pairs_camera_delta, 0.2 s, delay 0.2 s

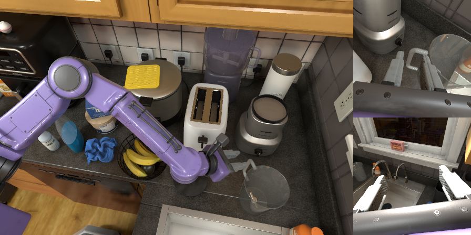R -149 564 -22, 95 -13 29, 30 67 -68, 94. L 190 132 676, 81 5 58, 36 74 -57, 32. Camera 815, -4 -58 -81

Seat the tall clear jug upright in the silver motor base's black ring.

R: position x=+0 y=+0 z=+0 | L: position x=-4 y=+25 z=+44 rotation rx=+1.2 ry=+3.9 rz=+5.8
